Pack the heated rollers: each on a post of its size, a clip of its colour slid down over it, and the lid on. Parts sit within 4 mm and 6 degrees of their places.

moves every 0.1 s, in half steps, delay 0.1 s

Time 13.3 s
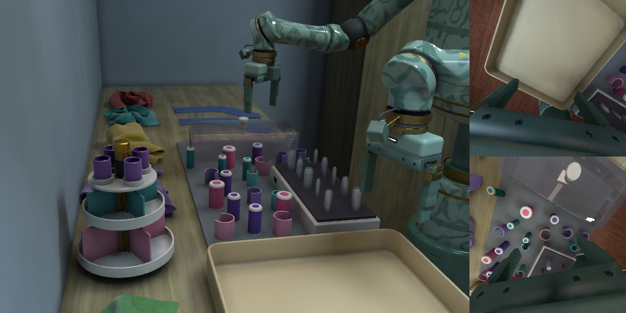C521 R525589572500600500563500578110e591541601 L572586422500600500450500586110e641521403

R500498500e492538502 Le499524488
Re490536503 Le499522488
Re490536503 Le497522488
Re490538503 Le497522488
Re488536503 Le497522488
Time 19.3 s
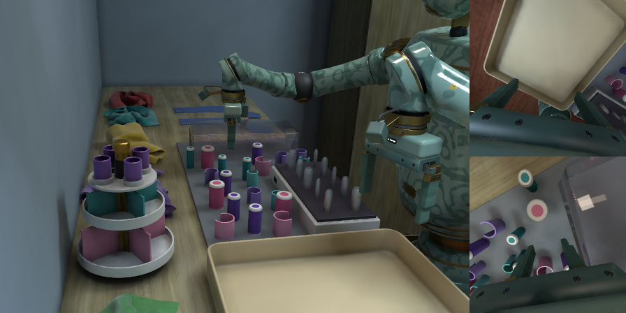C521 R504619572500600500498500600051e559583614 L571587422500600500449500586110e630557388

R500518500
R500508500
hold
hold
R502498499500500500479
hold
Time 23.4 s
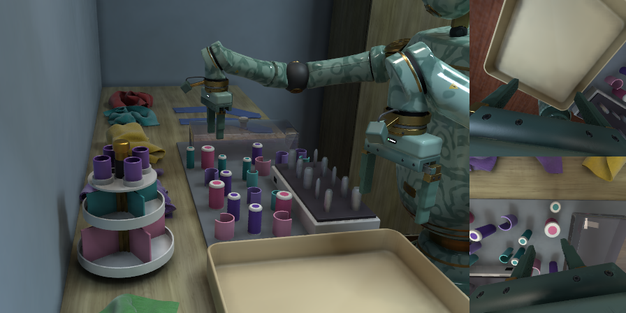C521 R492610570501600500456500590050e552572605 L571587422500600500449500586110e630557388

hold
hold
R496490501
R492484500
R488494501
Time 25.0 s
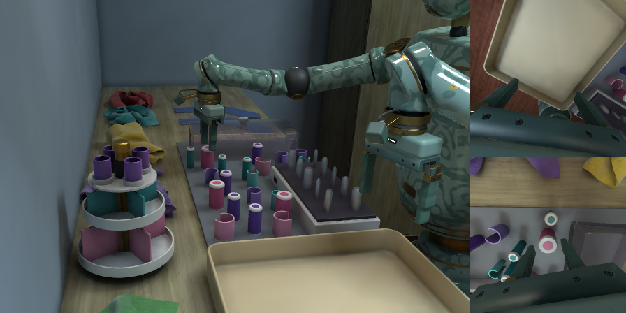C521 R487621571500600500456500590050e552577601 L571587422500600500449500586110e630557388

R502518499
R500508500
hold
hold
R502498499500500500479
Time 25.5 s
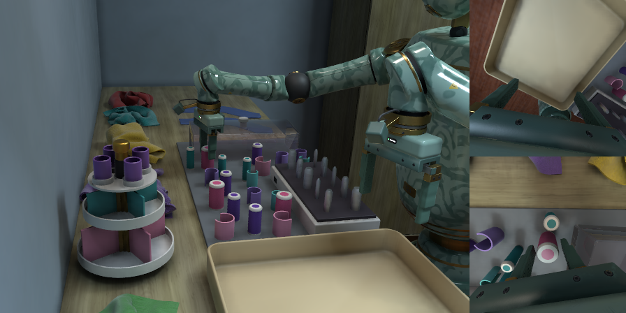C521 R487625571500600500456500590050e553579601 L571587422500600500449500586110e630557388

hold
hold
hold
R502492501
R506462498
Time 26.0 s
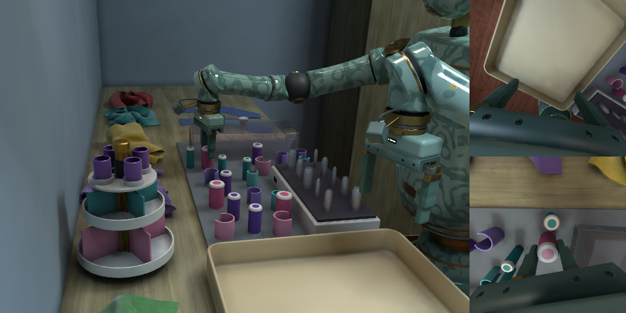C521 R488625571500600500456500590037e553579601 L571587422500600500449500586110e630557388

R515430494
R535412486
R558410477
R577424470
R590438464
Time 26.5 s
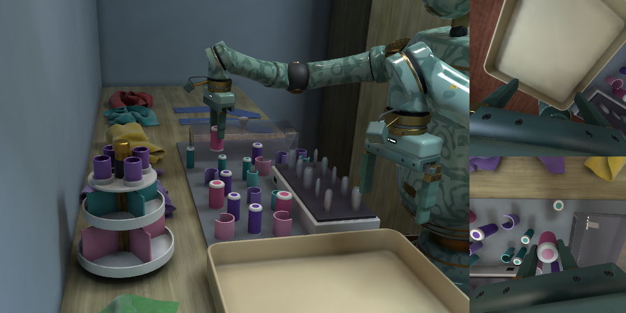C521 R498605566499600500456499590037e553571609 L571587422500600500449500586110e630557388

R599452460
R603462459e507470531
R607470460e506474523
R609476459e502470514
R607482460e500472508
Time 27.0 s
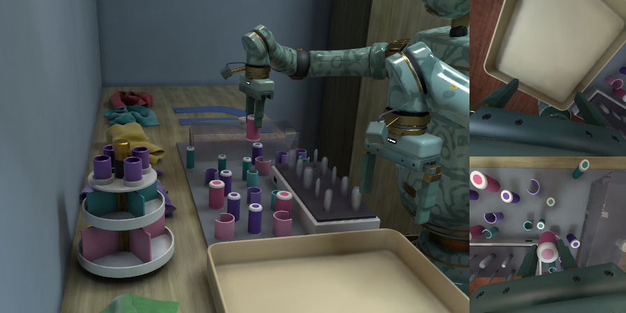C521 R525595555499600500456499590037e554562617 L571587422500600500449500586110e630557388

R605488458e496478499
R595492463
R581496469
R549498482
R519498493
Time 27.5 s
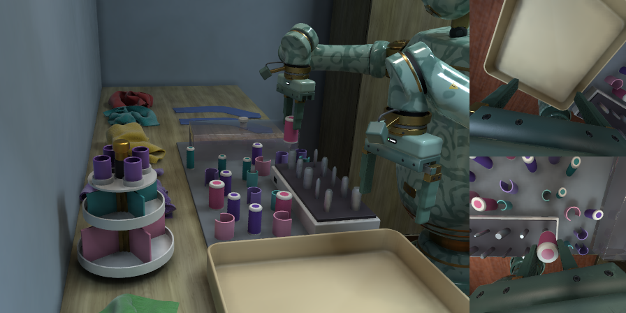C521 R546593547499600500456499590037e553557616 L572587422500600500449500586110e630557388

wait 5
R502498499
hold
hold
hold
R498512499
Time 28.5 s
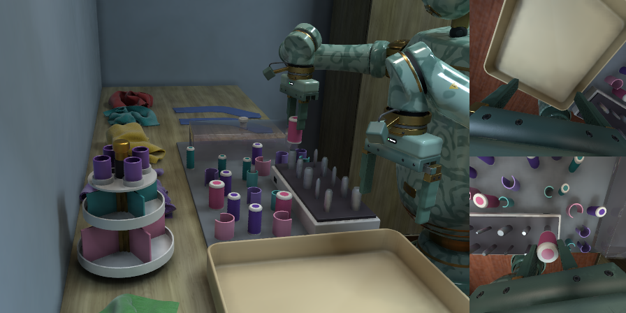C521 R546593547500600500456500590037e553557616 L571587422500600500449500586110e630557388

R496528499
R498536499
R500536500e506538498
R502544499
R502552499
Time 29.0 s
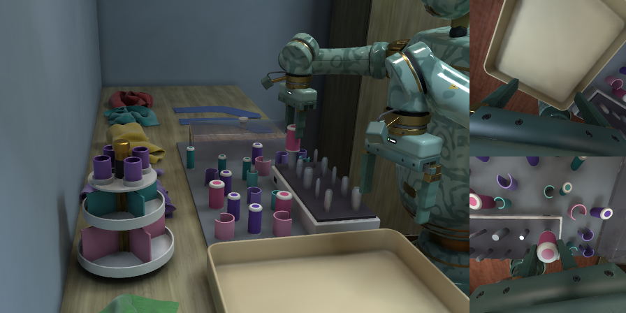C521 R546601546500600500456500590037e554565615 L571587422500600500449500586110e630557388

R500554500
R501546502500500500510
R502528501500500500509
hold
R500500500
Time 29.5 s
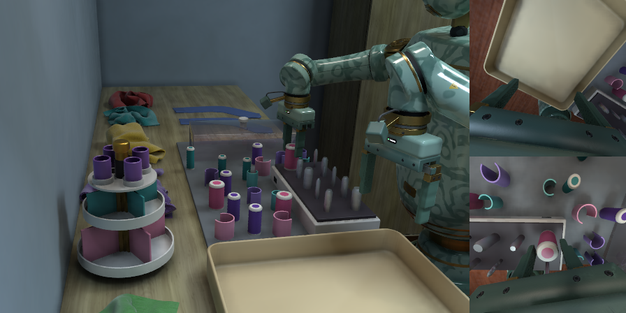C521 R546612546500600500456500590046e556573616 L571587422500600500449500586110e630557388

R500500500
hold
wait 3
R500466500
R496436501e487454499
R474434505
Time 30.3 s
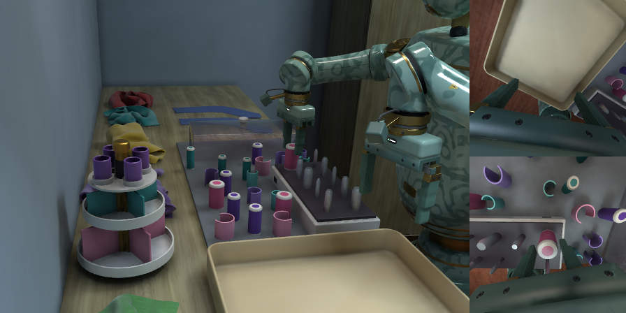C521 R545606546500600500456500590046e555568616 L571587422500600500449500586110e630557388

R448450508500500500494
R419476515
R401502517500500500492e496516487
R395522517e495534476
R395532517e495538468
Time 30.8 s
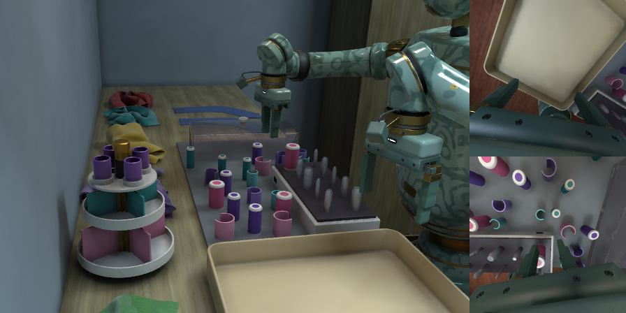C521 R524602550501600500456500590036e553567613 L571587422500600500449500586110e630557388

R397538517e495540462
R399542518
R413542514
R429538512
R460524507
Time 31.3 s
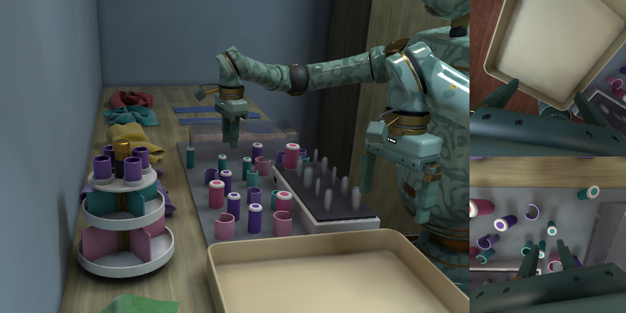C521 R500612554501600500456500590036e551574601 L571587422500600500449500586110e630557388

R487510504
hold
hold
R501526502
R503550503
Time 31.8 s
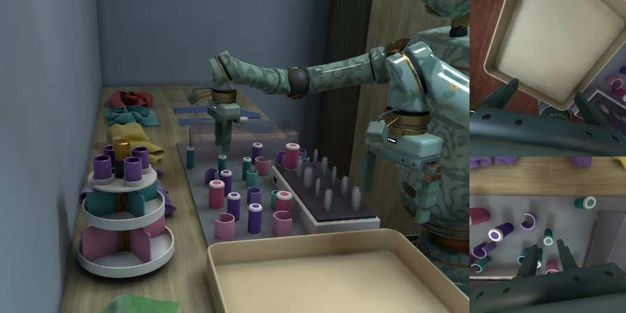C521 R498615555500600500456500590036e552576600 L572587422500600500449500586110e630557388

R502554501
R502538499
R502524499
R502514499
R500506500e505510495
